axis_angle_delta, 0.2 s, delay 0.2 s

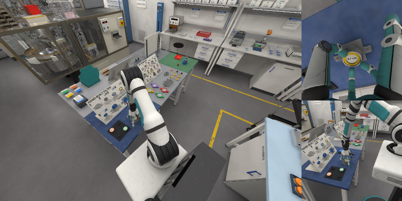R 520 -130 34, 0 0 -100, 89 45 0, 45, tips 0 -30 133, 106 -34 135, 17 25 133, -18 25 133, -106 -34 135. Base. Camera 0 133 962, 47 -45 -76, -69 -73 0

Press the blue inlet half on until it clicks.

position: 0.1 -0.1 0.8; gripper: 4.4; thumb: 0.0 0.0 0.0; index: 0.6 -0.2 -0.5; middle: 0.0 -0.1 -0.1; ring: 0.0 0.0 -0.1; little: -0.6 -0.2 -0.5
base: 0.0 0.0 0.0
